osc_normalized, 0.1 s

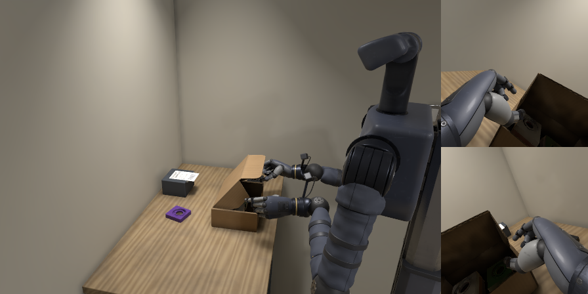R 494 -160 970, 64 68 -36, 77 -57 28, 24, tips 15 20 125, 15 74 126, 6 43 74, -10 40 66, -22 40 59. L 427 59 988, 93 -22 -30, -32 -89 -33, 23, tips 15 -20 125, 15 -74 126, 6 -43 74, -10 -40 66, -21 -39 59. Base. Camera 31 1006 1618, 45 -81 -39, -87 -48 0

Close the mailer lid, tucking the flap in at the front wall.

[0.023, -0.024, 0.001, -0.078, 0.068, 0.011, 0.17, 0.000, 0.000, 0.000, 0.000, 0.000, 0.000, 0.000, 0.000, 0.000, 0.000, 0.000, 0.000, 0.000, 0.000, 0.000, -0.006, 0.042, 0.108, 0.096, -0.018, -0.018, 0.36, 0.000, 0.000, 0.000, 0.000, 0.000, 0.000, 0.000, 0.000, 0.000, 0.000, 0.000, 0.000, 0.000, 0.000, 0.000, 0.000, 0.000, 0.000]
